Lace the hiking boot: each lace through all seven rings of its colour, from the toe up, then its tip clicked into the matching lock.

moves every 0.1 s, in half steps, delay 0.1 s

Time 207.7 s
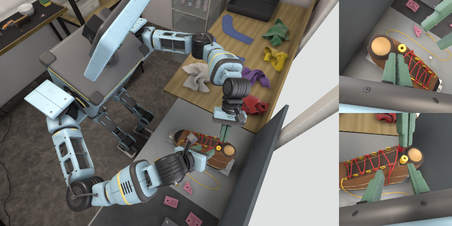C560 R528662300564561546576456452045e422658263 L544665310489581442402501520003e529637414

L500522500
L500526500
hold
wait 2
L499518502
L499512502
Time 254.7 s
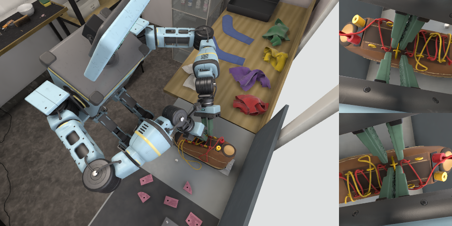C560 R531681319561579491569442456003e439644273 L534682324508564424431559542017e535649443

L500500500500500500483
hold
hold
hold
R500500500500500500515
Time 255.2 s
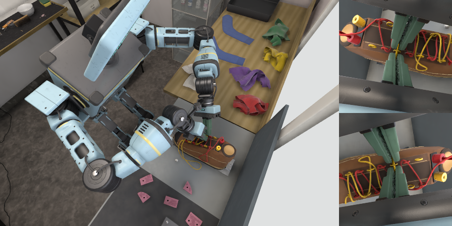C560 R531681319561579491569442456003e440644273 L534682324508564424431559542003e535649443

hold
hold
hold
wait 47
L503500504
L507502508
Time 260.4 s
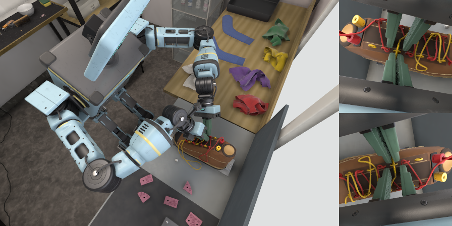C560 R531681319561579491569442456018e440644273 L534682324508564424431559542003e535649443

R499498502 L512504515
R496494503 L518502522e499496524
R491486504 L524496532504498497500e499488529
R488480505 L528488541506496496500e498482535
R486480502501498498500 L536478557510492494500
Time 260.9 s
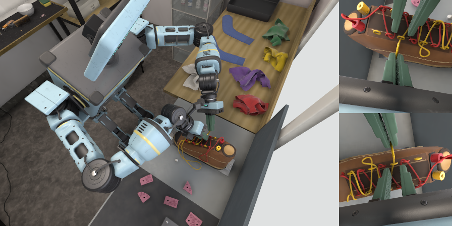C560 R529679320561579491569442456018e439643273 L539682330510566425431559543003e535648447

R487480495504496497500 L546468568513488491500
R488486485506494496500 L549464576516488490500
R488492474510492494500 L552462578516486490500
R489496465513490493500 L554460579516486490500e487468547
R488494458516486490500 L553460581516486490500e486468545
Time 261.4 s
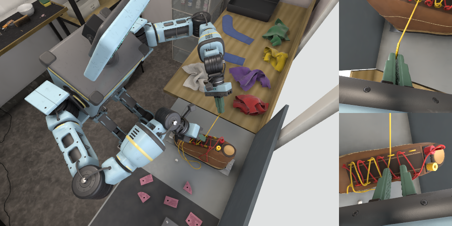C560 R526675317564577497569442457018e433643269 L550674348522572434432559542003e533642460

R486494453519484489500 L552462578516486490500e485474539
R483494449519484489500 L550466574515486492500e486482536
R485492454519484489500 L540468558513490493500e489484526
R488494458516486490500 L528478543510492494500
R490496466513488493500 L510492512
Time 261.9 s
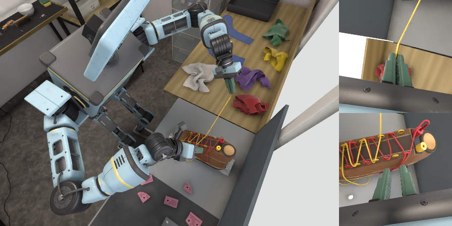C560 R522673303571568520569442457018e416649259 L564663369536578449431559542003e529635470

R492498476510492494500 L491504482
R495496484507496495500 L474514453
R496498489504498497500 L460520433
L449526418e517494430
L445528414e516494420
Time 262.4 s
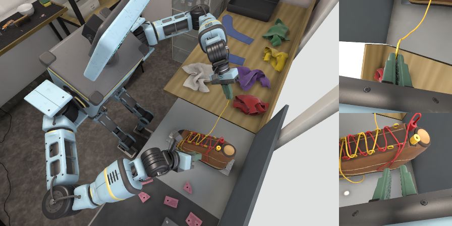C560 R520672297573563528568441456018e409652256 L559666359537579450431559542003e531634464

L444526411e513500412
L445526409e508500412
R500500500 L443520408e502494407
R502500501 L443512408
R504502504 L445508409
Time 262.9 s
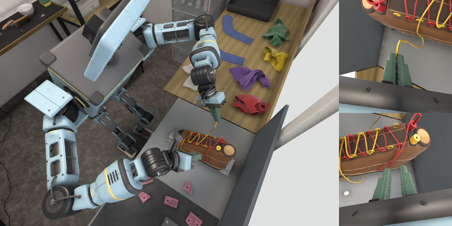C560 R520672298573563528568441456018e409652256 L543672334537579450431559542003e534633440

R507504508 L444506411
R512506513 L447504415
R513506513 L453502425e477496421
R513506513 L465500442e479494440
R512506513 L477500461e484496461
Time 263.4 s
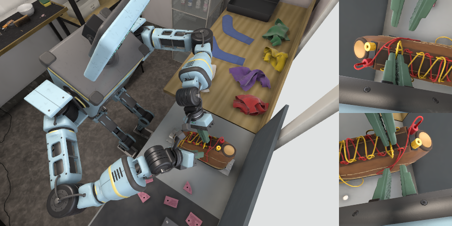C560 R523673300572563528568441456018e412653257 L529674312537579451431559542003e529633415

R509504509 L489502481
R506502505 L496500494
hold
hold
hold
R500500500500498500482
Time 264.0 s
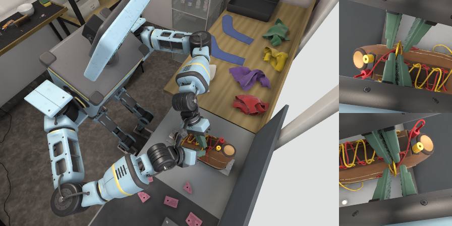C560 R525674302572563528568441456018e414653258 L527674308537579450431559542003e527633409

hold
hold
hold
L500500500502500501514
hold
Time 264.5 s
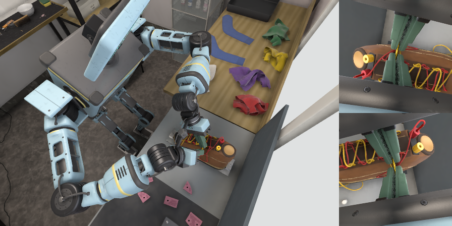C560 R525674302572563529568441457003e414653258 L527674308537579450431559542003e527633409

L500500500500500500500
hold
L501502503
L503502508
R500502500 L506504514
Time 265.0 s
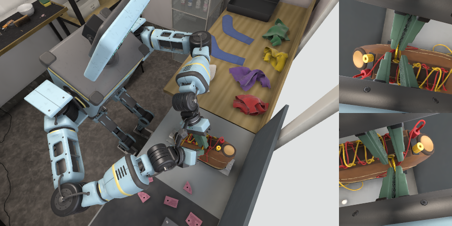C560 R525674302572563529568441457003e414653258 L527674308537579451431559542017e527633409

R502506501 L512504522
R504510500 L513506522
R506512501 L512508517
R508516502 L510512507
R507516499 L510514498
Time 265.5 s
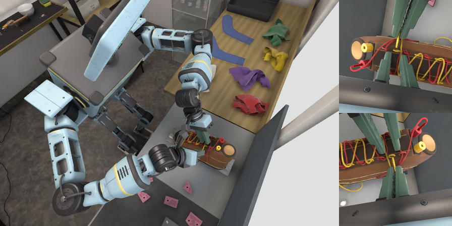C560 R526676302572563529568441457003e415654259 L530675313537579451431559542017e529634414

R505512498 L509514496
R504506500 L504508497
R502504501 L503504499
hold
R500500500
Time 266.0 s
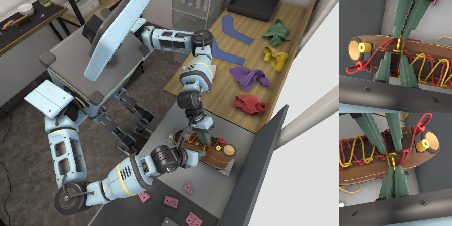C560 R527679302572563529568441457003e416655259 L531678312537579451431559542017e529635414

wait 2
L498498499
R503500499
R504498502
R505498507
R506498514500502500500
R507498517e512488504
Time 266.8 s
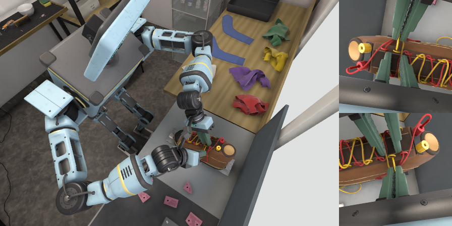C560 R528678303572563529568441457003e417655260 L531678312537579451431559542017e529635414

R506496514e510488503
R504498509e505498503
hold
hold
R500500500
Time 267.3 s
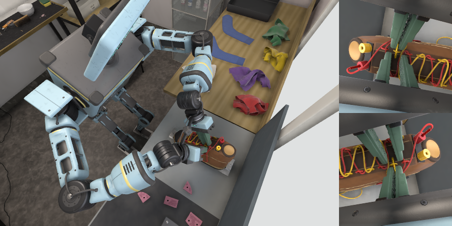C560 R529678306572563528568441456003e419654260 L531678312537579451431559542017e529635414

L501500498500500500483
hold
hold
hold
R500500500500500500515
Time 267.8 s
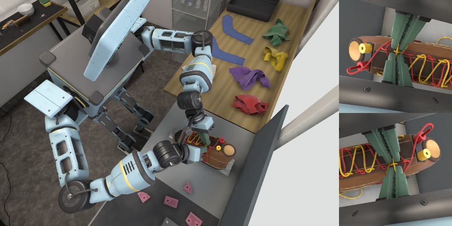C560 R529678306572563528568441456003e419654260 L531678312537579451431559542003e529635414

hold
hold
hold
R499498502 L501500503
R496496503 L503498504
R494488504 L505496507
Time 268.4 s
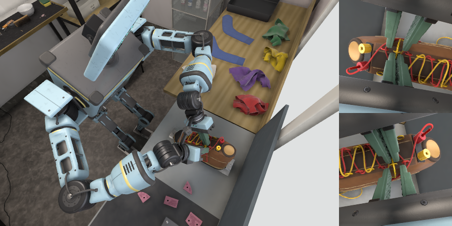C560 R529678306572563528568441456018e419654260 L531678312537579451431559542003e529635414

R488480505 L507496513
R488478510 L508492520
R495484513501498498500 L508486524
R507492517504498497500 L511484528
R517498524505496498500 L512488524
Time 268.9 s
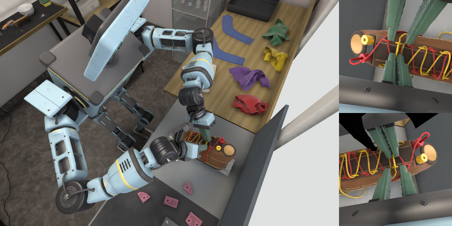C560 R527673308573563529568441457018e418652260 L533676316537579451431559543003e530635418

R522498527505496498500 L511494519e506490523
R520498526504496497500 L509496513
R517502520504496497500 L506498510
R515506510
R512508504 L499500502
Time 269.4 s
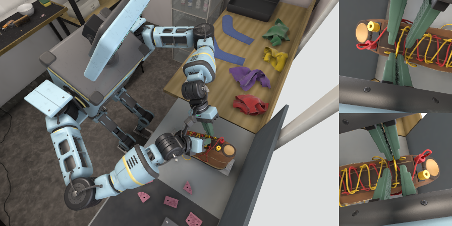C560 R532673314573560534568441457018e424654263 L536674321537579451431559542003e532633423

R506508501501500498500 L500500500
R503506499
hold
hold
hold
R500500500500500500482
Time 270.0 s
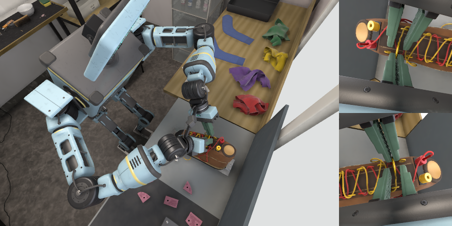C560 R534675315573559534568441456018e425655263 L536674321537579451431559542003e532633424

hold
hold
hold
L500500500500500500514
hold
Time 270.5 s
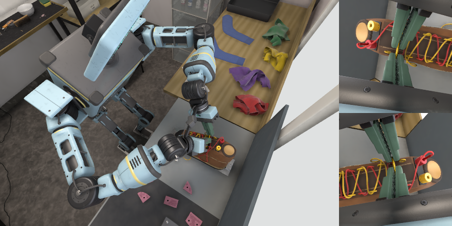C560 R534675315573559534568441456003e425655263 L536674321537579451431559542003e532633423

hold
hold
L500500500497502501500
R501500498499500502500 L502498501495504502500
R501498498496504504500 L506498501490508506500
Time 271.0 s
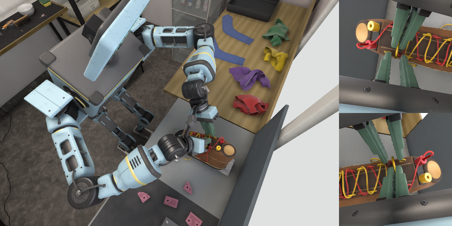C560 R534675315573559534568441456003e425655263 L536674321536578449431559542017e532633424

R500496496490508506500 L510500498484514510500
R500494496485512508500 L511500496480518512500
R501492494480516512500 L513498497478518513500
R499492493477520515500 L513498497477518515500
R500490491477522515500e532452521 L512498499478518513500
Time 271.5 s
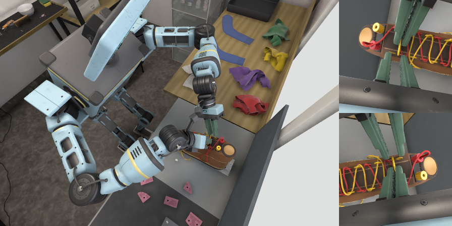C560 R534674314571567522569442457003e428650265 L538674321522572435431559542017e534640433

R500492491477520515500 L513500497482516509500
R503492490478518513500 L512506495488510505500
R505498491481514511500 L510510494494504504500
R506504492489510508500 L506512496
R505506494496506504500 L505508498
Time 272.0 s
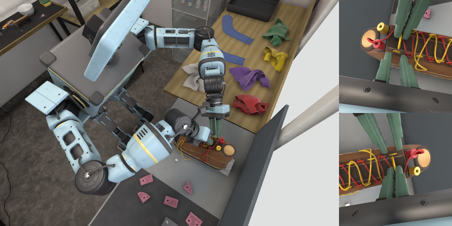C560 R534672311562578494569442457003e437640271 L541675320508564423431559542017e535647438

R504508497
R504506497
hold
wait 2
R501500503 L498500499
R504502506 L498500499502500501500
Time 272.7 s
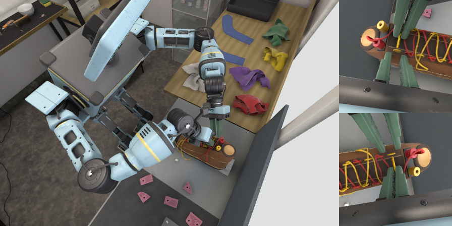C560 R535674311561579492569442456003e438640273 L542676320508564423431559542017e535648438

R506502510
R510502512
R512504513499498497500
R510504512
R506502510
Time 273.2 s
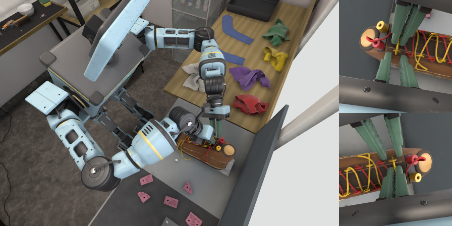C560 R537674313561579492569442457003e440640274 L542676319508564424431559542017e535647438

R504500506
R503500504
hold
R500500500 L500500500500500500483
hold
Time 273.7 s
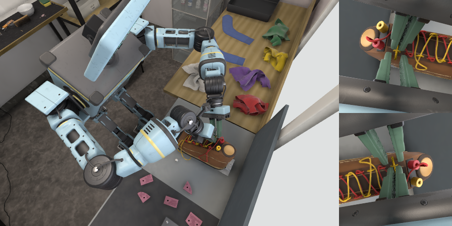C560 R538675315562578492569442457003e441640275 L542676319508564424431559542017e535647438

hold
hold
R500500500500500500515
hold
hold
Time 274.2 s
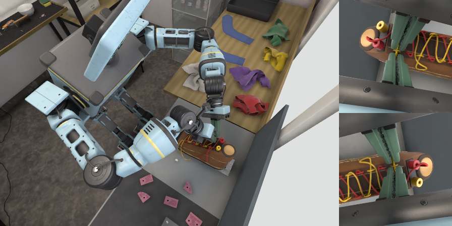C560 R538675315562578492569441457003e441640275 L542676319508564424431559542003e535647438

hold
L502500501
L504502504
R498498499 L510502512
R496494503 L515504519
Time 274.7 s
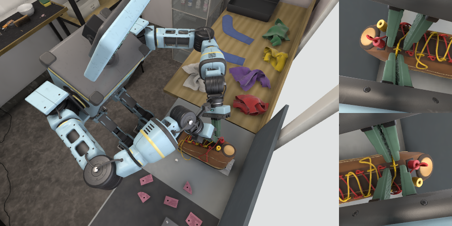C560 R538675315562578492569441457018e441640275 L542676320508564424431559542003e535647438

R493488505 L519498525501500498500e500494527
R487480507 L520490531502500496500e500486527
R485476504 L524474537504500493500
R484478501 L529462544507500490500
R483482494 L536448554509498487500
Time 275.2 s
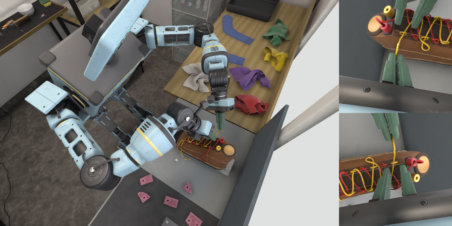C560 R535670316562578492569441457018e440638275 L548673328511565425433561544003e535645445

R485484486 L538438562511498483500
R484488478 L543432566512498481500
R480488472 L544432567512498481500e492462538
R479488467502500501500 L546434568511498483500e488460537
R482488469e472496479 L545430570511498483500
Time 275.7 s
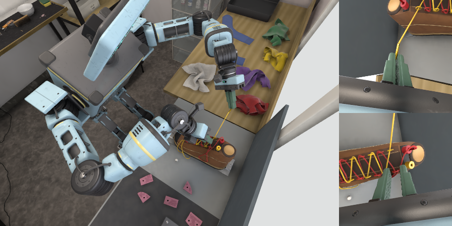C560 R530666310562578492569441457018e436637271 L559655345523570432443566549003e533637455

R485490472504498500500e475494483 L544432572512498481500
R489488477505496498500 L545428570510498480500e488472528
R491494482508496497506 L545432570512498481500
R496496489510496498500 L543436569511498483500
R501488494513494496500 L543428569509498482500
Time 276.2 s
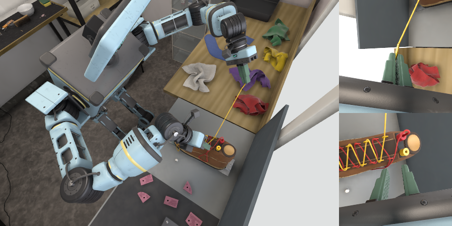C560 R527663304563577498569443455024e429638266 L571637364536572440454569555003e530629464

R502492496515492496500 L545432570512498481500
R504492496516490495500 L544432567512498481500
R506492496519490494500 L542432568512498481500e488474514
R504492497523488494500 L539438565511498483500e487470513
R504490497524488492500 L535446556507498486500
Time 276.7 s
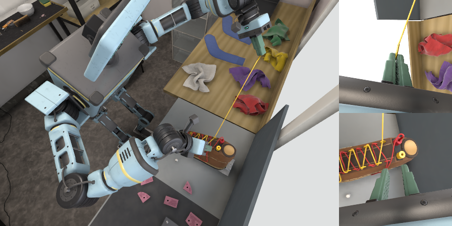C560 R528660303566573516570447453024e425641263 L583619383548570448465570562003e527623469

R506490496526486493500 L527460540505498489500
R509486496529484492500 L520470528505498491500
R507486495530484490500
R506486496530484490500 L499500497499500502500
R506486496531484491500 L489510481496502507500
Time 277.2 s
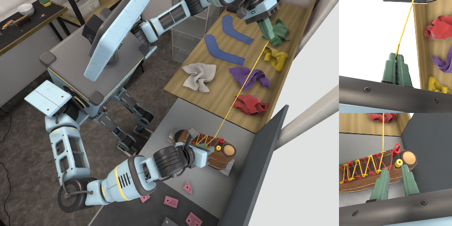C560 R530657301568560542573453449024e421649261 L588611391554569451470570565003e525619470

R508486497531484491500e504528504 L480520465493504514500
R506486496529484492500 L471530447489506521500
R506484496527486491500 L465538433486508527500
R505488498524488492500 L461542426485510530500
R505490498522488493500 L459544426482510531500e513516475
